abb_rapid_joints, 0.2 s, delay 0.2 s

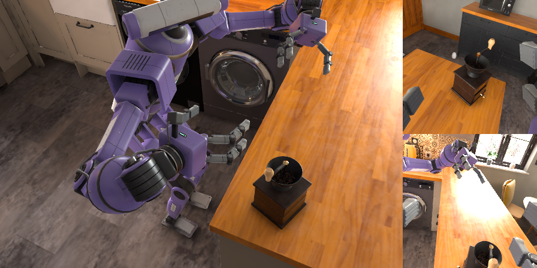R joints 29 85 45 85 -27 94 -46, 445 -375 453, 20 96 -20, 98 -21 1, 128. L joints 78 64 -13 117 -76 59 15, 553 3 361, 26 -90 -35, -84 -39 37, 128. Torso joints 430. Camera 698 -891 1053, -34 57 -74, 89 44 -7
T_ROB_R: MoveAbsJ [28.6,84.8,45.1,84.8,-27.3,93.7,-46.1], vmax, fine, tool0;
T_ROB_R: g_MoveTo 127.9;
T_ROB_L: MoveAbsJ [78.1,64.0,-13.3,117.0,-76.1,59.1,15.0], vmax, fine, tool0;
T_ROB_L: g_MoveTo 128.0;
Set_torso [430.0];

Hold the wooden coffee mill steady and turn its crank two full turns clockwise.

T_ROB_R: MoveAbsJ [16.3,90.4,42.9,80.6,-33.2,94.3,-61.1], vmax, fine, tool0;
T_ROB_R: g_MoveTo 128.0;
T_ROB_L: MoveAbsJ [78.2,64.0,-13.2,117.0,-76.1,59.2,15.1], vmax, fine, tool0;
